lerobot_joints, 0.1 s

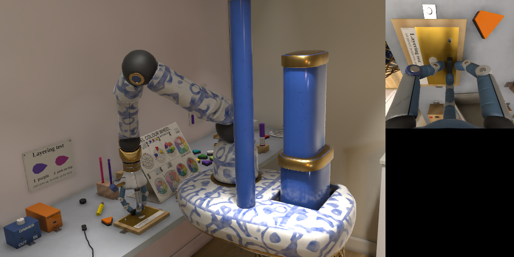R joints -62 49 -47 128 70 36 -9, 389 129 33, 0 0 -100, 87 -50 0, 22, tips 0 -20 145, 16 10 145, -16 10 145. Torso joints 467. Base. Camera -543 996 644, 59 -77 -26, -80 -59 -6
{"j1.pos": -62.0, "j2.pos": 49.3, "j3.pos": -46.9, "j4.pos": 127.7, "j5.pos": 70.5, "j6.pos": 35.9, "j7.pos": -9.1, "grip.pos": 16, "thumb_x.pos": 0.0, "thumb_y.pos": -19.5, "thumb_z.pos": 145.3, "index_x.pos": 16.3, "index_y.pos": 10.0, "index_z.pos": 145.2, "middle_x.pos": -16.2, "middle_y.pos": 9.6, "middle_z.pos": 145.5, "t1.pos": 467.4, "forward.pos": 0.0, "left.pos": 0.0, "turn_left.pos": 0.0}

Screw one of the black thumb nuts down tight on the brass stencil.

{"j1.pos": -62.2, "j2.pos": 49.1, "j3.pos": -47.2, "j4.pos": 127.7, "j5.pos": 70.1, "j6.pos": 36.0, "j7.pos": -8.8, "grip.pos": 19, "thumb_x.pos": 0.0, "thumb_y.pos": -21.5, "thumb_z.pos": 146.4, "index_x.pos": 19.0, "index_y.pos": 11.4, "index_z.pos": 146.8, "middle_x.pos": -19.2, "middle_y.pos": 10.9, "middle_z.pos": 146.4, "t1.pos": 467.4, "forward.pos": 0.0, "left.pos": -0.1, "turn_left.pos": 0.0}
